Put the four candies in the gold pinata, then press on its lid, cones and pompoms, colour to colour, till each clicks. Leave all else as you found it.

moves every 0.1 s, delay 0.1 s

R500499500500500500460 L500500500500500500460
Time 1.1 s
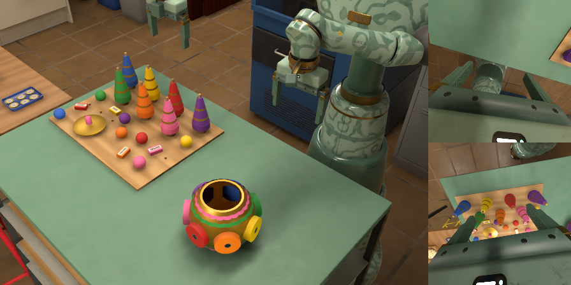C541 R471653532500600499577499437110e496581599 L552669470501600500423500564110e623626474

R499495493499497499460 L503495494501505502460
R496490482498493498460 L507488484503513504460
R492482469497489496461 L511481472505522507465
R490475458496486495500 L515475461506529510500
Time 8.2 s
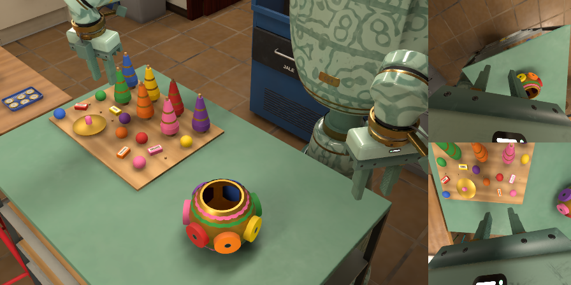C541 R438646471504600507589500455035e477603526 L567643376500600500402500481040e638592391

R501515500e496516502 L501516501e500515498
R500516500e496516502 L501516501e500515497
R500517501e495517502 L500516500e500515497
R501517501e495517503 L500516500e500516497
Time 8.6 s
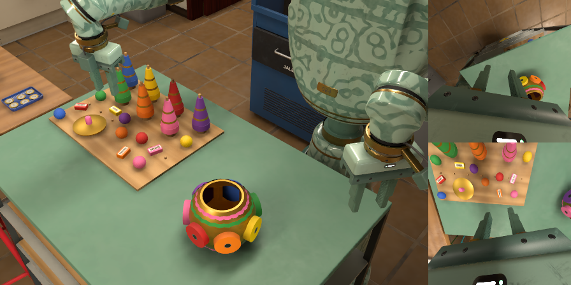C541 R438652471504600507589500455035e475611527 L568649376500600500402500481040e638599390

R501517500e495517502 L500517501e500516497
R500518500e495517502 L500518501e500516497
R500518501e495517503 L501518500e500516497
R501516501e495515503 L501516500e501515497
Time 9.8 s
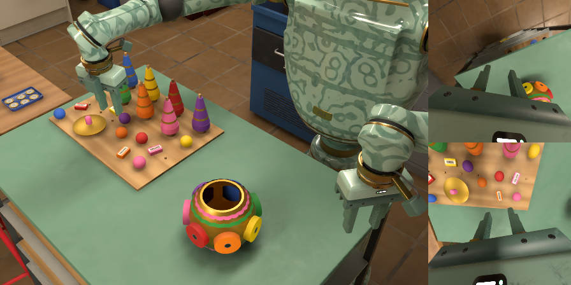C541 R438667471504600507589500455035e470625531 L568664376500600500402500481040e639612388

R500511501499503501500
R499524502498506502500
R500536504498505502500
R501543506497501502500
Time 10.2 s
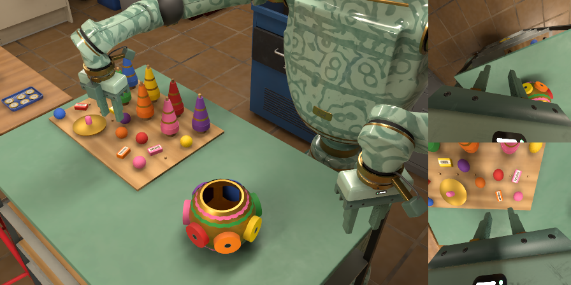C541 R438672471503600506587500451035e470628532 L568664376500600500402500481040e639612388

R503541507496497502500
R504534506496494502500
R503526504
R501520501
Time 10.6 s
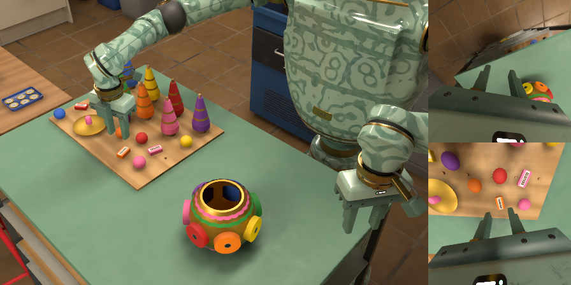C541 R439689474500600501589500454035e471638539 L568664376500600500402500481040e639612388

R500510500
hold
hold
R501507500
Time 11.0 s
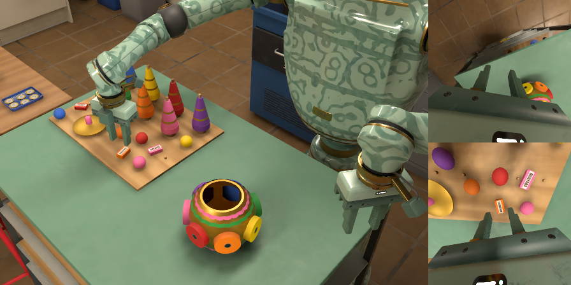C541 R439695474500600500589500455035e472640539 L568664376500600500402500481040e639612388

R501515500
R501521501500501500500
R500522501
R500518500
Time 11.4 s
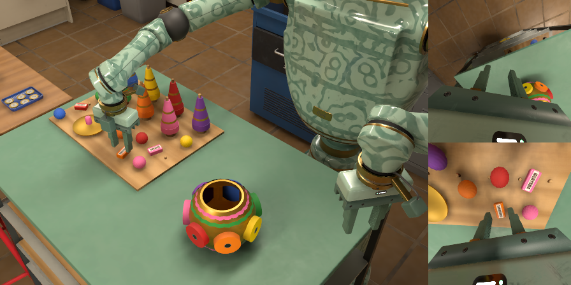C541 R439702474500600500589500454035e473643539 L568664376500600500402500481040e639612388

R500514500
R501507500
R501502501
hold
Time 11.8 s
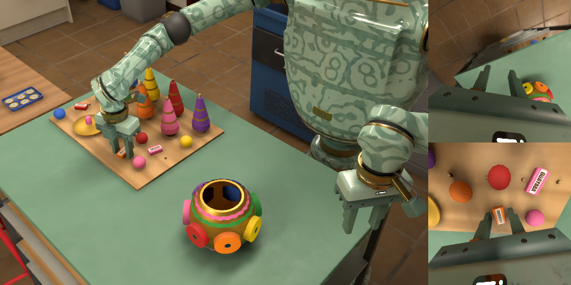C541 R439707474500600500589500454035e474645538 L568664376500600500402500481040e639612388

R500500501500500500464
hold
hold
R500499500
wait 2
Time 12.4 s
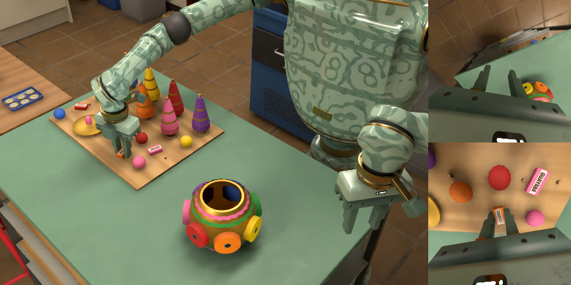C541 R439707474500600500589500454021e474645538 L568664376500600500402500481040e639612388

hold
R501488500
R503477497500499500500
R511471487499495499500
R520471477498491499500
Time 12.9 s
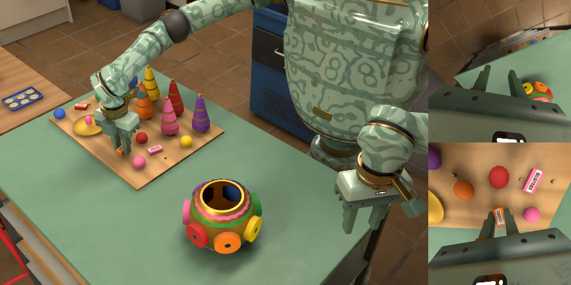C541 R440702473500600500589500454021e473643538 L568664376500600500402500481040e639612388

R529469466497487499500
R536468459497485499500
R540472456497486499500
R542476455497487499500
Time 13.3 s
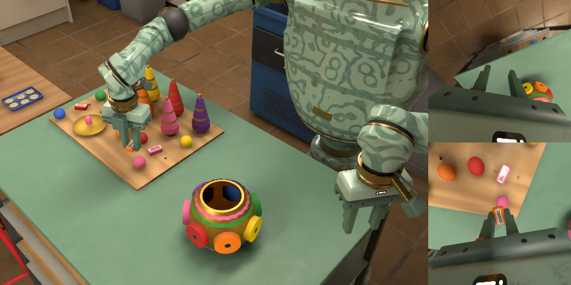C541 R451689460501600496596498471021e473639531 L568664376500600500402500481040e639612388

R544480455497489500500
R545482455497490500500
R547484455497490500500
R548485456497490501500
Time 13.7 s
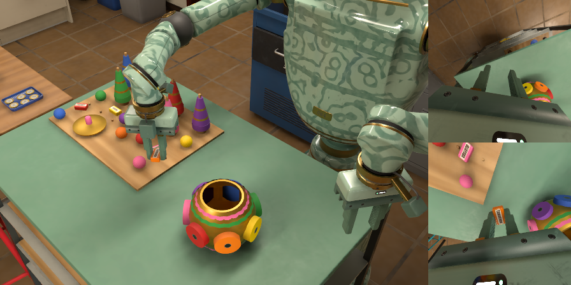C541 R468681443502600493599497486021e478636516 L568664376500600500402500481040e639612387

R549486457497491502500
R549487459498492501500
R548488461498492501500
R544491466498493502500
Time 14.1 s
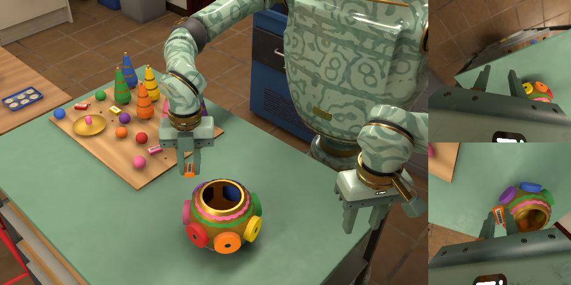C541 R489674424502599490600498501021e488632499 L568664376500600500402500481040e639612388

R531497476498496502500
R517504486499498501500
R507504494
hold
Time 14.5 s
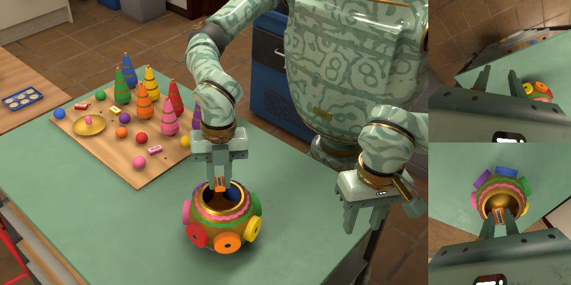C541 R505672411501599489600500509021e498630488 L568664376500600500402500481040e639612388

hold
hold
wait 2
R499500501
hold
